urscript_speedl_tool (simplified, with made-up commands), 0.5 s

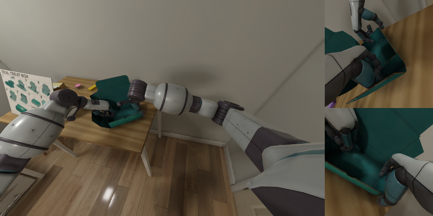R -163 538 491, 9 100 -5, -43 8 90, 42, tips 2 17 151, 22 103 153, 8 56 95. L -368 551 464, -10 98 19, -88 0 -48, 0, tips 27 -69 137, 34 -87 154, 8 -55 92. Base. Head -24 46. Camera 585, 0 72 70, 100 0 0

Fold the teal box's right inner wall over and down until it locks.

right: speedl(in_tool([-0.001, -0.005, -0.001, 0.00, 0.00, 0.00]), a=5)
right: rq_move(165)
right: set_thumb([0.000, 0.000, 0.000])
right: set_index([0.000, 0.000, 0.000])
right: set_middle([0.000, 0.000, 0.000])
left: speedl(in_tool([0.000, 0.000, 0.000, 0.00, 0.00, 0.00]), a=5)
left: rq_move(255)
left: set_thumb([0.000, 0.000, 0.000])
left: set_index([0.000, 0.000, 0.000])
left: set_middle([0.000, 0.000, 0.000])
set_base([0.000, 0.000, 0.000])
set_head([0.00, 0.00])
